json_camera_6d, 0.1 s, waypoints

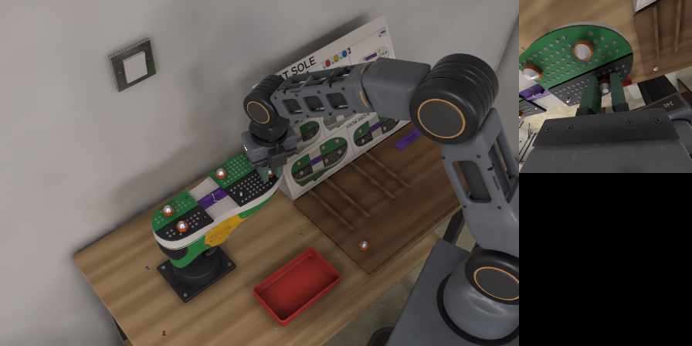R 19 -7 1168, 1 64 77, 91 -32 26, 18. Camera 1118, -1 -64 -77
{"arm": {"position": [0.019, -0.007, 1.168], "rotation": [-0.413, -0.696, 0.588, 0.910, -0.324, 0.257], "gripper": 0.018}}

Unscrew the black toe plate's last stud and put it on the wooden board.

{"arm": {"position": [0.020, -0.007, 1.168], "rotation": [-0.410, -0.697, 0.588, 0.912, -0.321, 0.255], "gripper": 0.027}}
